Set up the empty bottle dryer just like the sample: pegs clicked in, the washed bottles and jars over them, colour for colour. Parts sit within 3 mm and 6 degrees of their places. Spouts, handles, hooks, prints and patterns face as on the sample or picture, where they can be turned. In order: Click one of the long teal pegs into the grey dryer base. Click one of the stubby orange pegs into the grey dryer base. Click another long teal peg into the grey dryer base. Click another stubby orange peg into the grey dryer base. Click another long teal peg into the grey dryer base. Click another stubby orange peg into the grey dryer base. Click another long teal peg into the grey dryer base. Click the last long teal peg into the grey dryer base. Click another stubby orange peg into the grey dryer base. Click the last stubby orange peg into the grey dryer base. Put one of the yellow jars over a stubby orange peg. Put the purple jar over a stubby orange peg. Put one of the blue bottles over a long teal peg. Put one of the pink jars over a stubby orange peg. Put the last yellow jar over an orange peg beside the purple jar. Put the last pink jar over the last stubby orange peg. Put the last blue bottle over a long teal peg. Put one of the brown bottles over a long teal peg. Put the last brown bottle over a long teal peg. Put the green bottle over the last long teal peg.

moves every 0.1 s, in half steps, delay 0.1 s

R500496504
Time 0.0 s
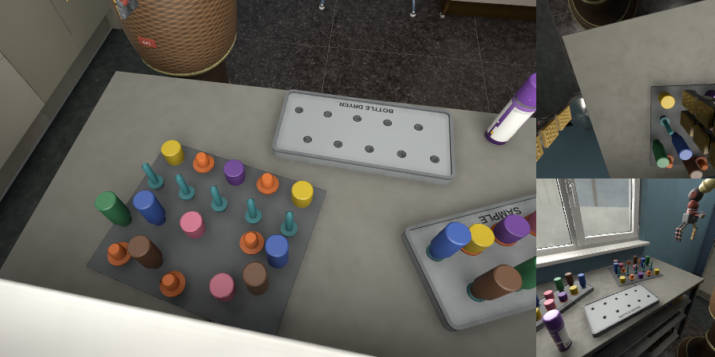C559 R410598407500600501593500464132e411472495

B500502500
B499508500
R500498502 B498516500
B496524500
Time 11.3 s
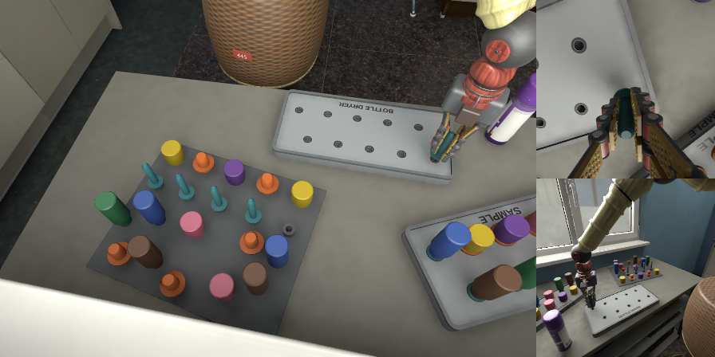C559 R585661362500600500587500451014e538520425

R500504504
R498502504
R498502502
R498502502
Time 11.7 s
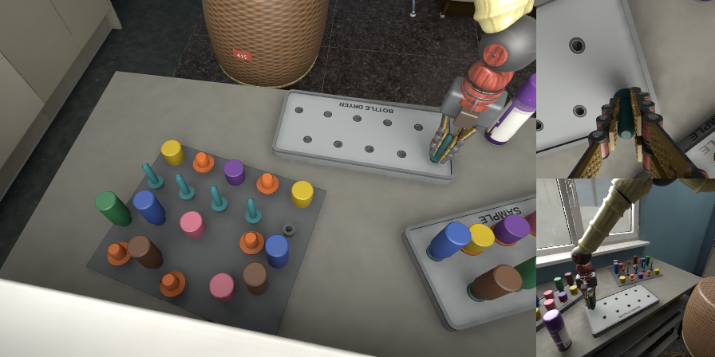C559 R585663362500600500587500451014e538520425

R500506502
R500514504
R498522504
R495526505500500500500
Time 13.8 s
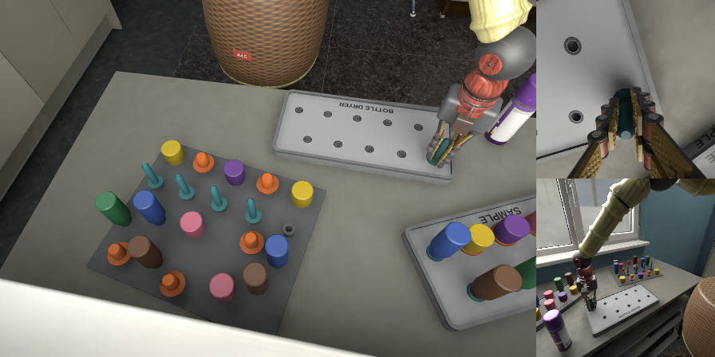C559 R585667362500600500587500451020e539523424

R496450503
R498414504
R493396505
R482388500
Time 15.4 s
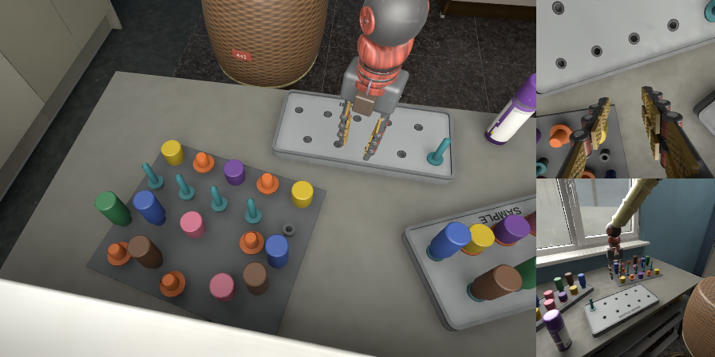C559 R529643354500600500588500453043e504501427

R387522484
R387522484
R389522485
R397520486498498502500
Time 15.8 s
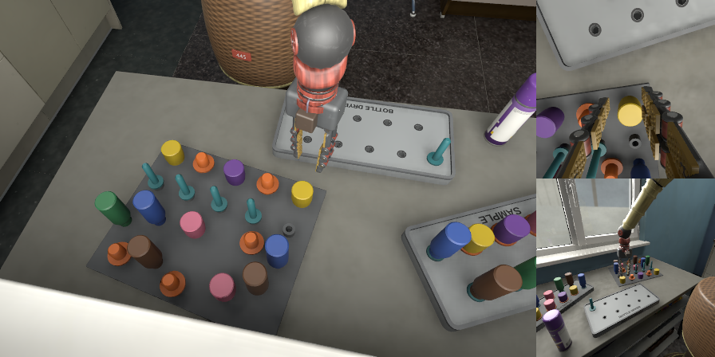C559 R506649350500600500589500454043e493503423

R411520489
R438520493
R462522495
R484514500
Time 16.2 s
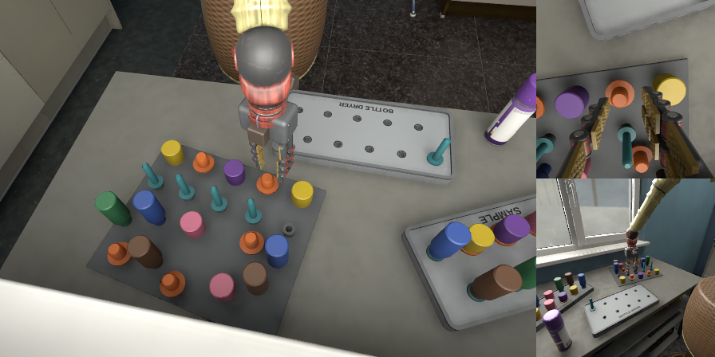C559 R490654348500600500589500454043e487507419

hold
R500494504500500500500
hold
hold
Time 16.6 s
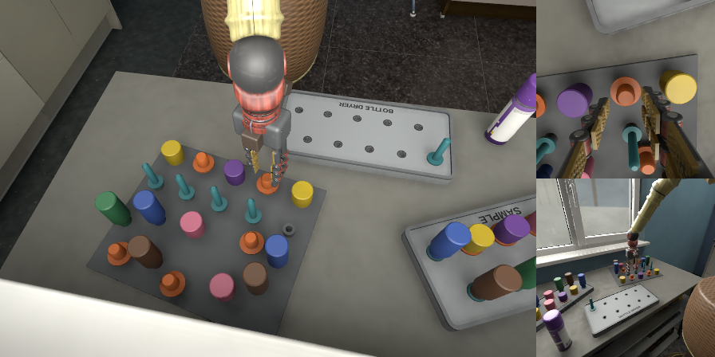C559 R488655348500600500589500455043e486507419

R500518502
R500536502
R500546502
R500536500498500500477
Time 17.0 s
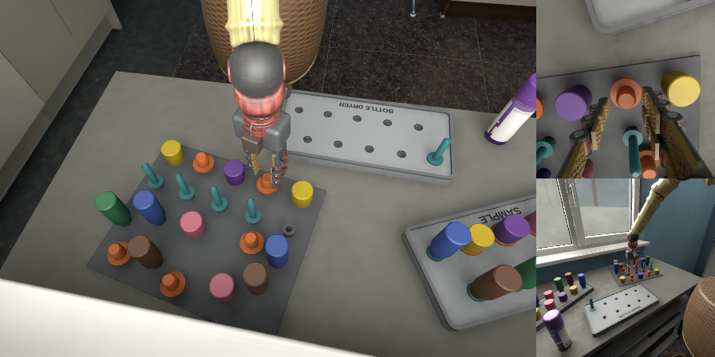C559 R488660348500600500589500454043e486511416

R500526504
R500516504
R498506502
hold
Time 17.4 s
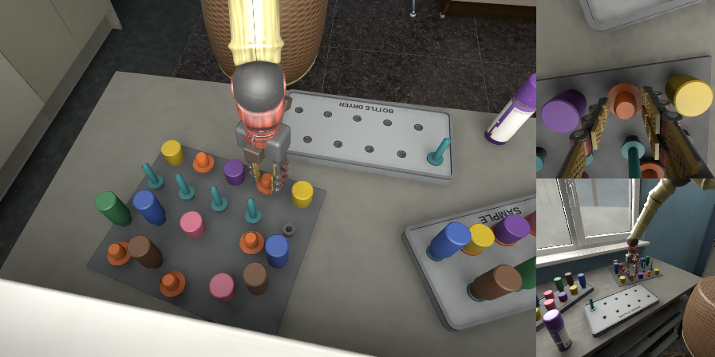C559 R488666347500600500589500454043e486514414

hold
R500496504
hold
hold
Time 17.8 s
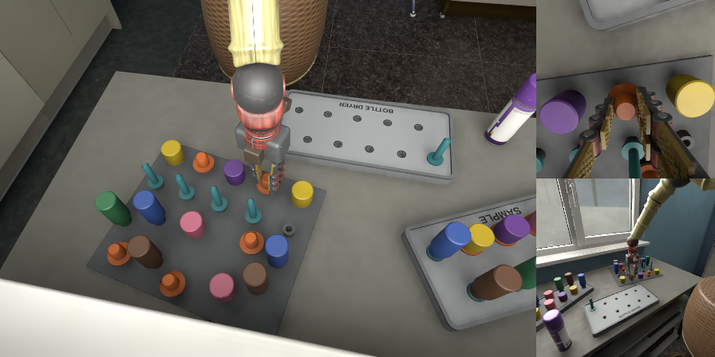C559 R488666347500600500589500454028e486514414

hold
hold
R500470502
R503444504500500500504
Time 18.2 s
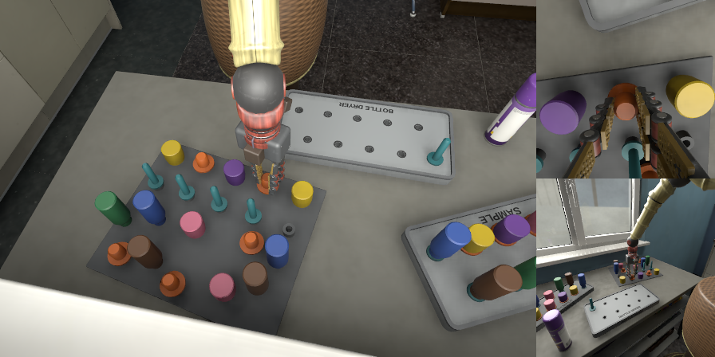C559 R488666348500600500589500454027e486513415

R528424515
R557430529
R586446539
R599468544
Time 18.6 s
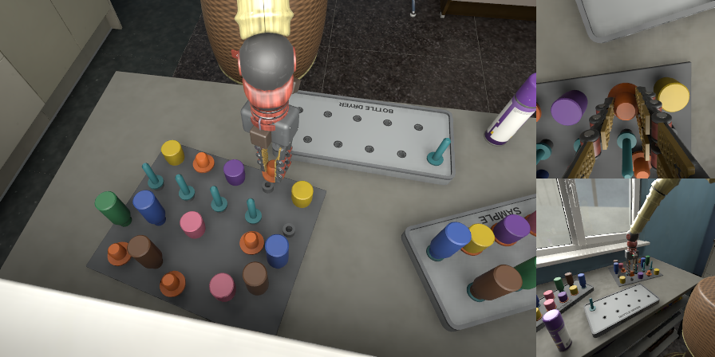C559 R496652351500600499589500454027e492503423

R605488547502498500500
R605498547
R605502549
R605500549
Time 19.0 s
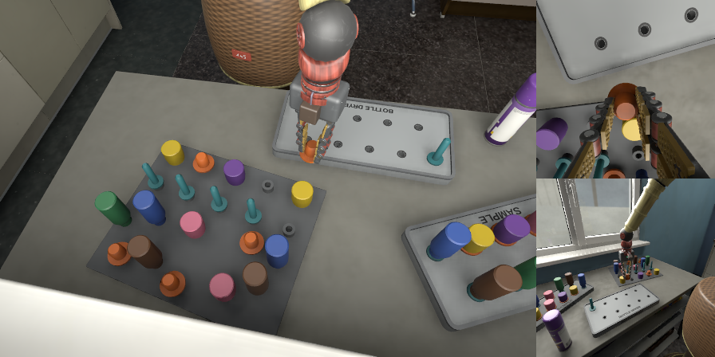C559 R518651360498600500589501455027e503501428

R605500549
R605500549500498496500
R607500549
R607498549
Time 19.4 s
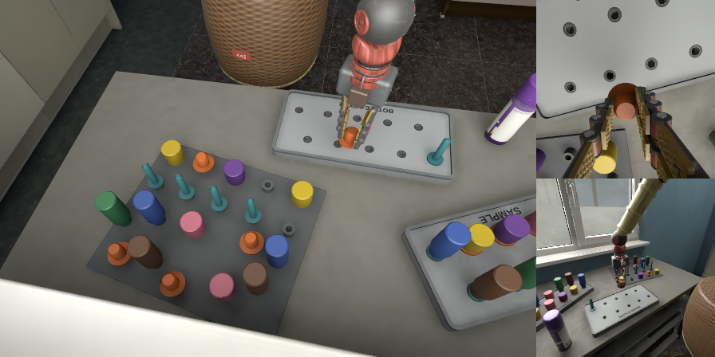C559 R540651369499600500590501456027e514501433

R605500549
R605500549
R605502549
R603506547500498498500
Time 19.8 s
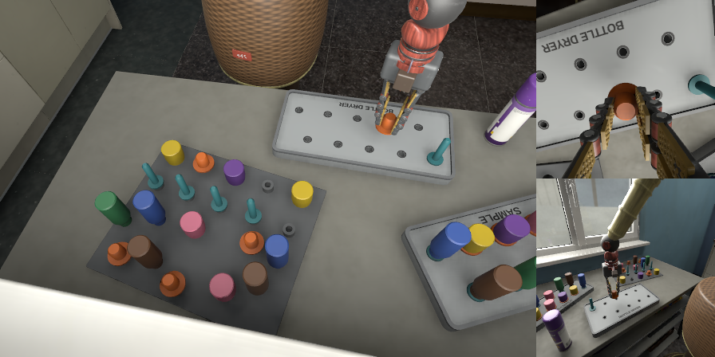C559 R562652378499600500590501456027e526502437

R593518543
R576526535
R546534522
R517532508
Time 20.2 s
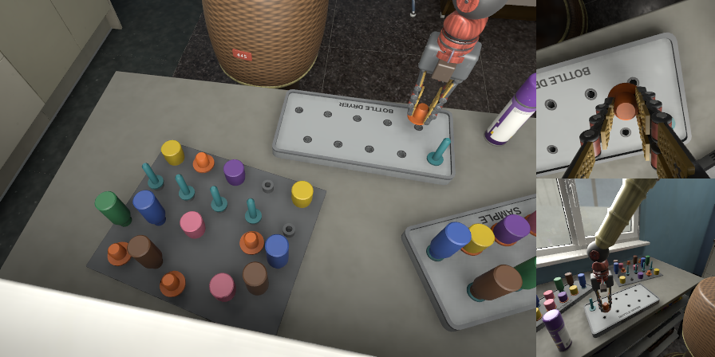C559 R580656386499600500590501457027e536507439

R500520502
hold
hold
hold
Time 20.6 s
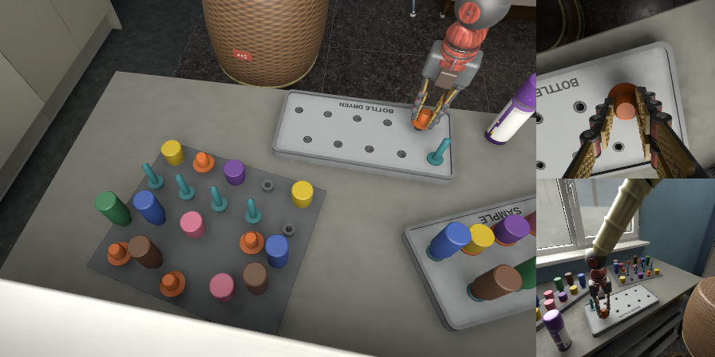C559 R581660386500600500590500457027e536509438

hold
R500498502
R498500502
R498504500
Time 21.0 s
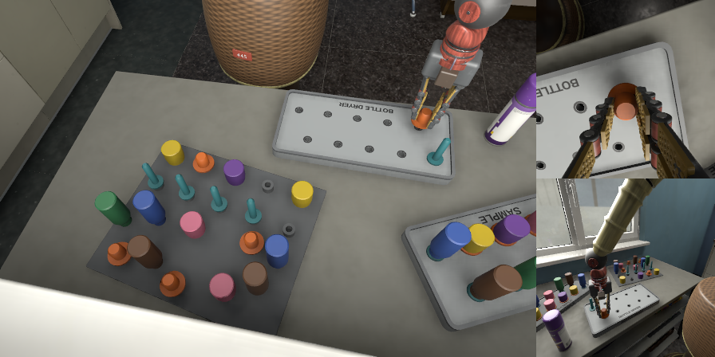C559 R581661386500600500590500457027e536509437

R498506500
R500506502
R500504502
R500502502
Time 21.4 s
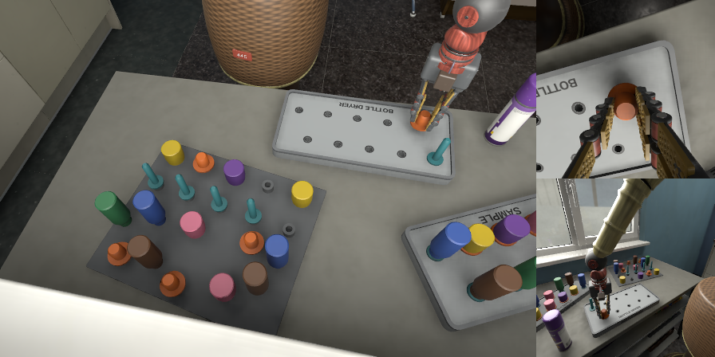C559 R581663386500600500590500457027e537511437

R498502502
R498502504
R498508504
R498520504
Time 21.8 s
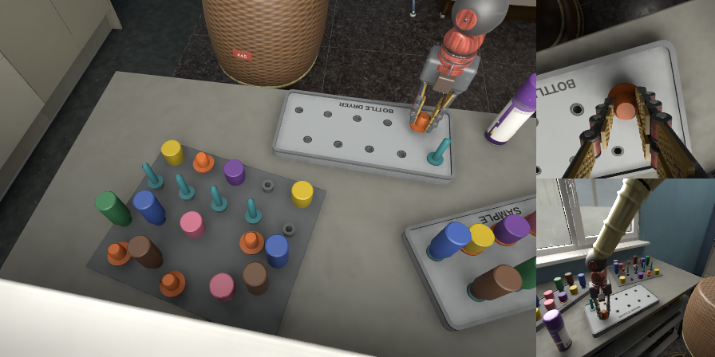C559 R581663386500600500590500457027e537511436

R497526506
R497530506
R495530507502500502500
R493534507
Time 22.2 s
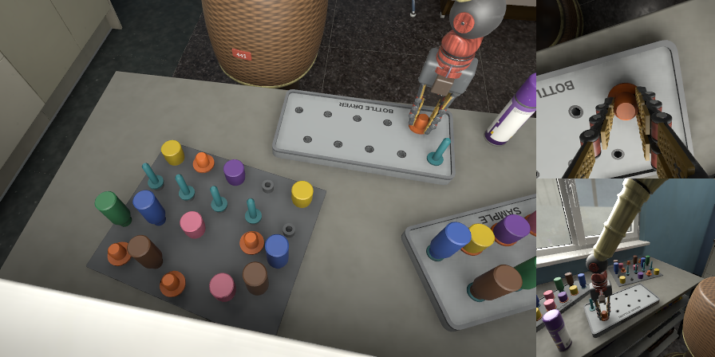C559 R581665386500600500590500457027e538513435

R493538509
R491542509
R491538511
R491540511502500502500
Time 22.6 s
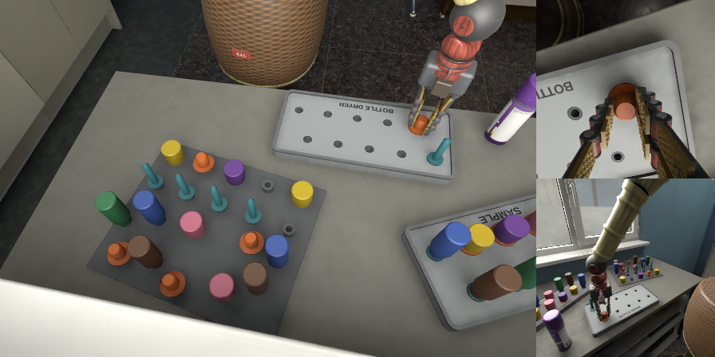C559 R581666386500600500590500457027e539514434

R493532509
R495514505500500500500
R498506504
hold
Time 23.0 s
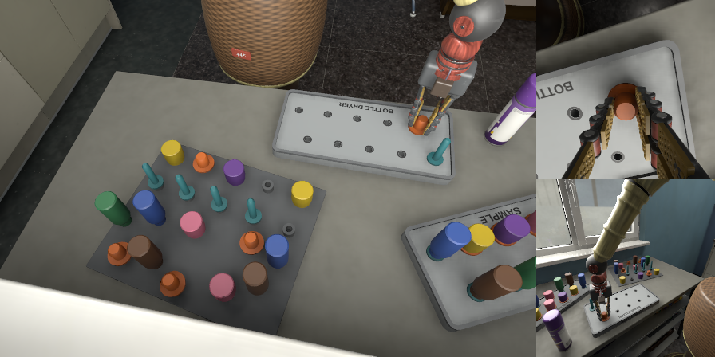C559 R581666386500600500590501457027e539514435

hold
R500502502498500500513
R500500502
R500498502
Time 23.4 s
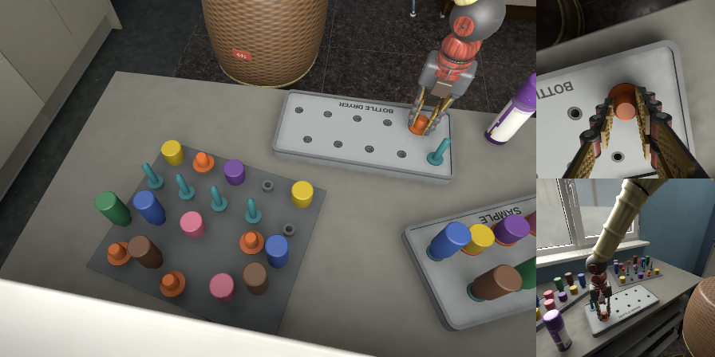C559 R581666386499600500590501457027e539514435

R500494502
R500476502
R498450504
R496416503
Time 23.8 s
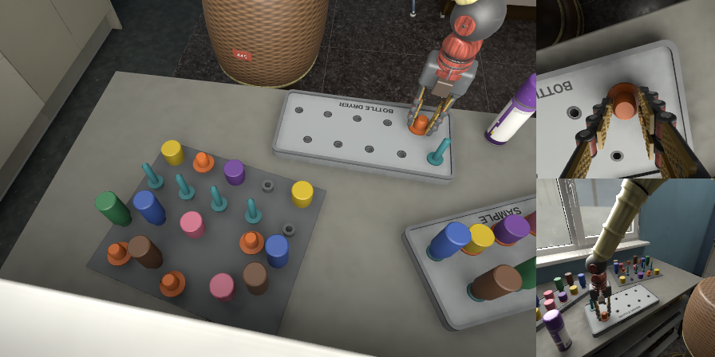C559 R581664386500600500590500457040e537511437

R490398503
R465404486
R436426466502498500490
R411454449502498500500
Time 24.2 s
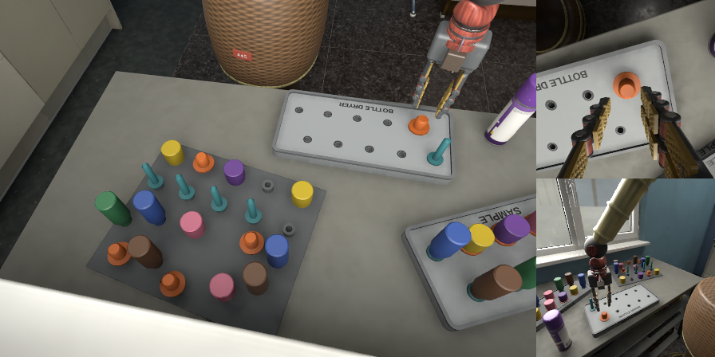C559 R577646384500600499590500457040e528500442

R402474442
R400488444500498502500
R400492446
R400494446498496502500
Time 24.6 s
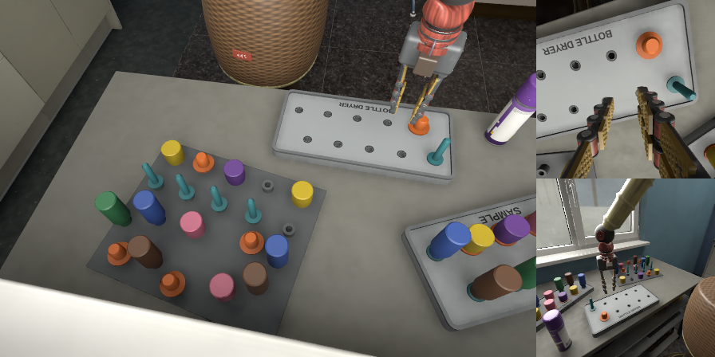C559 R557641372501600500591500458030e517498437

R398494445
R398494445500496502500
R400494444
R400494442
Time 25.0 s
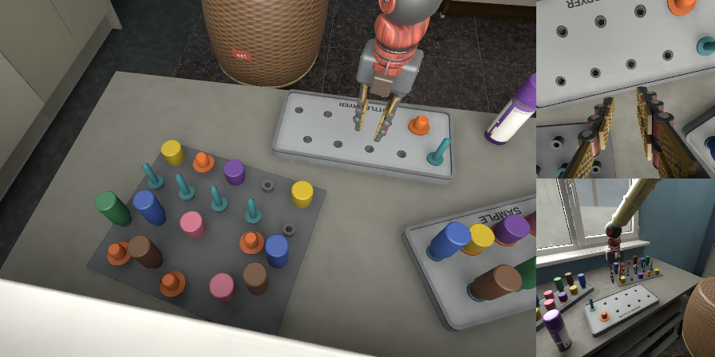C559 R537640361501600501592500461030e508498432

R400492444498498502500
R400492446498496502500
R400492444
R398492443500498502500
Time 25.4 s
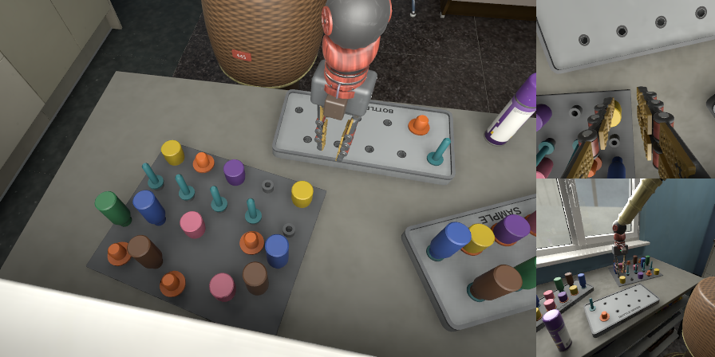C559 R516640349501600500593500462030e498501426

R398492443498498502500
R400496444498498502500
R402500446498498502500
R411506451500498502500
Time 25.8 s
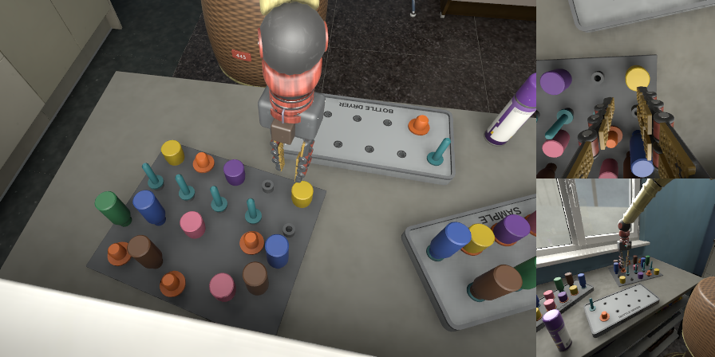C559 R496639337500600500593500463030e488505419

R422514458500498502500
R447520469
R468520482498498502500
R486512496
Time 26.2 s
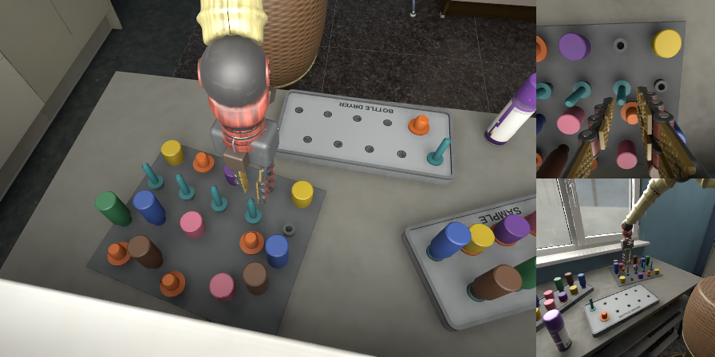C559 R482643328500600501594500465030e483511413

hold
hold
hold
R498522502
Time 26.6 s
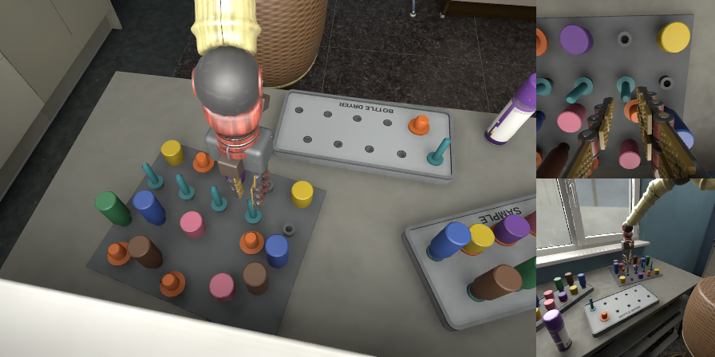C559 R481644328500600500594500465030e482511413

R498548500
R498570502
R500570500
R500562504
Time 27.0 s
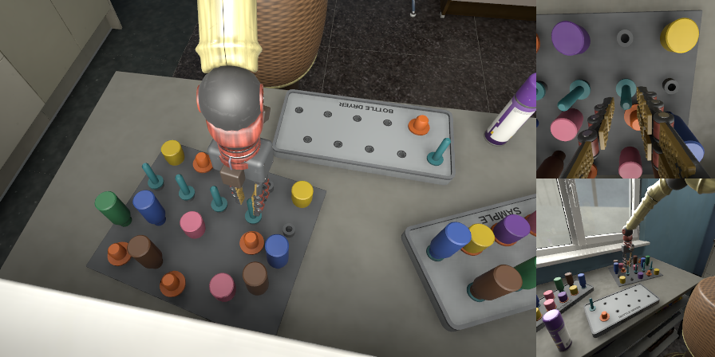C559 R481655328500600500594501465030e482518408

R499548506498500500478
R497532506
R498522504
hold
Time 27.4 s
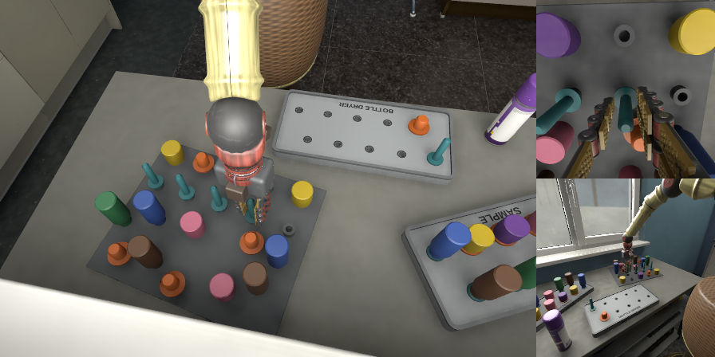C559 R481665328500600500594500465030e482523406

R500500502
hold
Re498508484
hold
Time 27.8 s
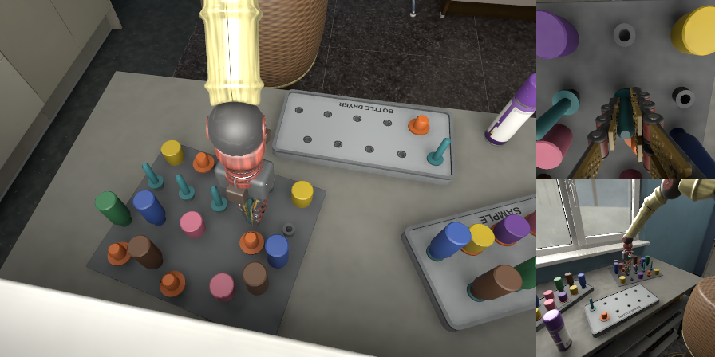C559 R481666328500600500594500465014e482523405

hold
R500472502500500500504
R503446504
R523426513500502500500
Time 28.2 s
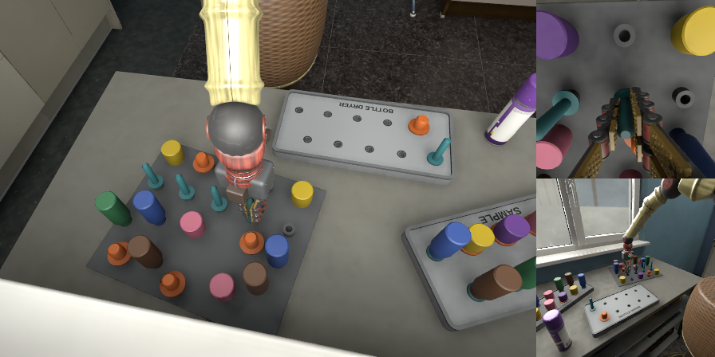C559 R481663328500600500594500465014e483520407

R549428528
R576444539500504500500
R593466545500506498500
R599488548502506498500
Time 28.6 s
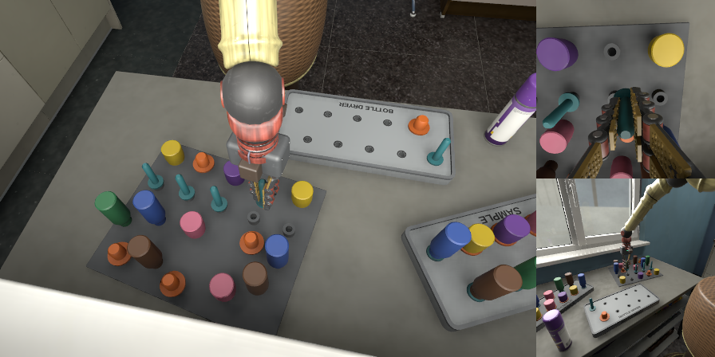C559 R492651333499600499593500463014e490510414

R599496546502504498500
R599500548500504498500
R599500550500506498500
R599498550500506498500
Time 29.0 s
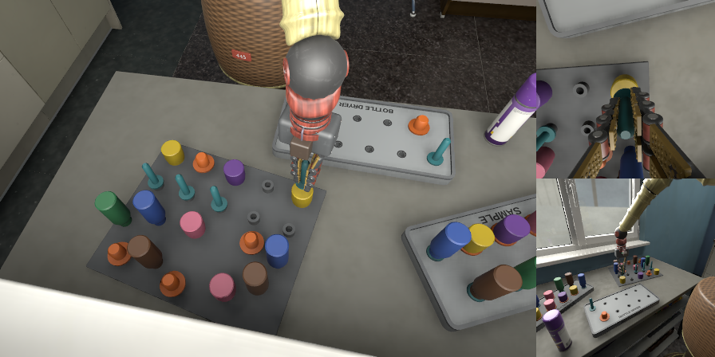C559 R513651342499600500592500460014e500508419

R601498550500506498500
R601500550500506498500
R599500548
R599500548500504498500
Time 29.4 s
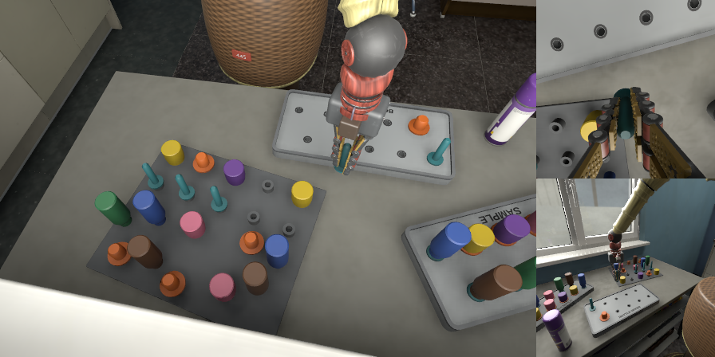C559 R534651352499600500590500456014e511506424

R599500548500506498500
R599502550500506498500
R597506548500506498500
R586516543
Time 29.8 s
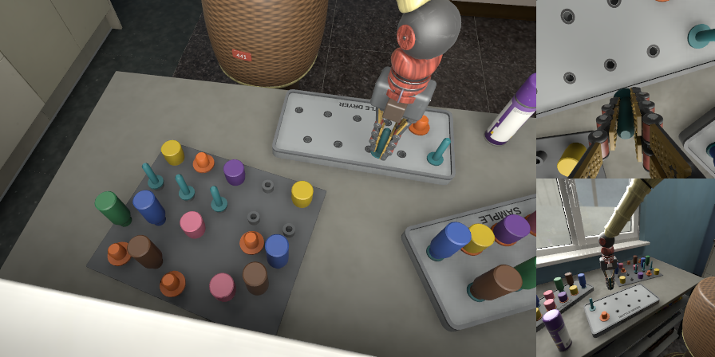C559 R554652361499600499588500453014e522507428

R568526534502504498500
R540532521
R513530508
R500518504
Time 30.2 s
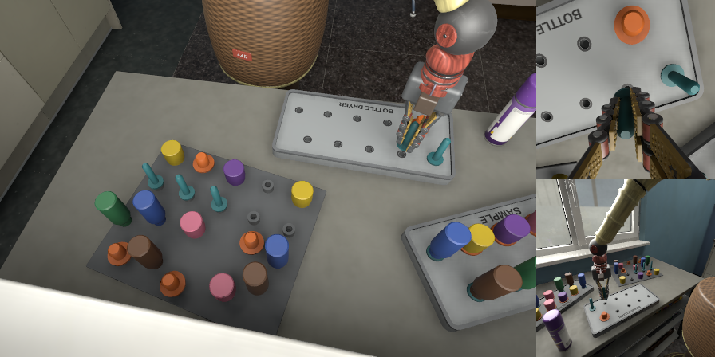C559 R567658366499600501587501451014e528512427

R498504504498500500500
hold
R500496504
hold
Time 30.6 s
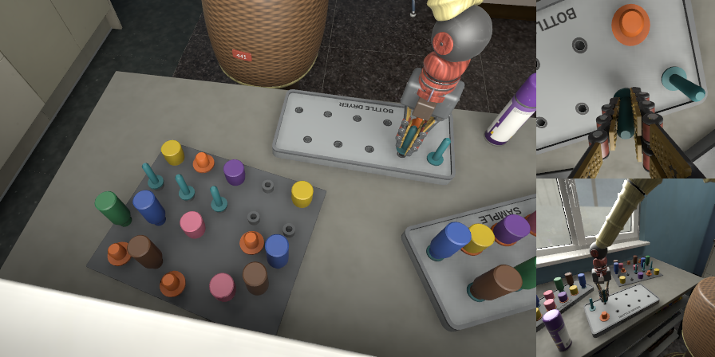C559 R567660367500600500587500451014e529512427

R498502502
R498506502
R500506502
R500504502
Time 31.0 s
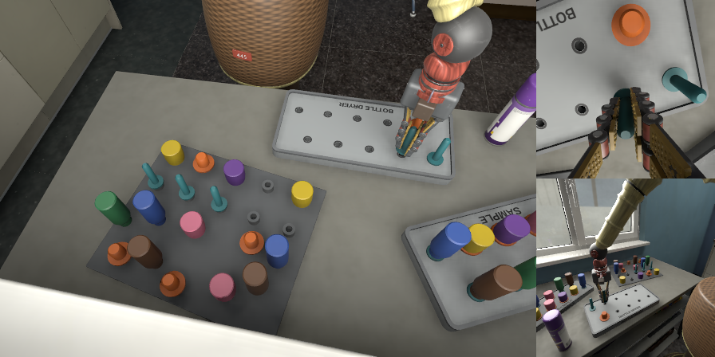C559 R567662367500600500587500451014e529513427

R500502502
R500502504
R500502502
R498506502
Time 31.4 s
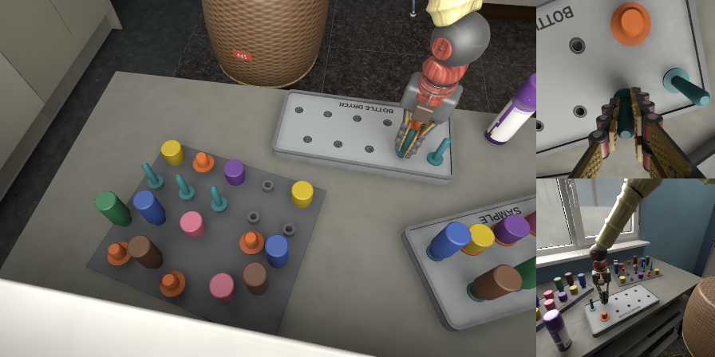C559 R567663367500600500587500451014e529514426

R498514502
R498522504
R497528508
R495532507502500500500
